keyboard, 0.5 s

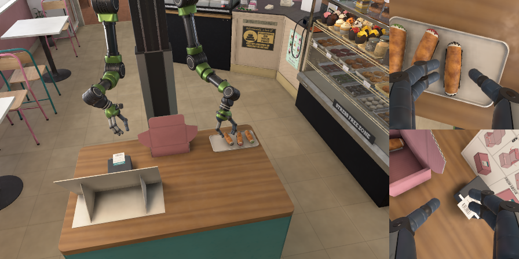R -419 930 1201, 45 76 -47, -36 -33 -88, 45, tips 0 -31 145, 12 31 147, -12 30 146. L 145 1061 1305, 19 94 -30, -95 9 -31, 46, tips 0 32 145, 12 -31 146, -12 -31 147. Base. Camera 1123, -3 62 79, 100 4 0

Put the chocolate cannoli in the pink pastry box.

R> x1 L> f28 w1 z2
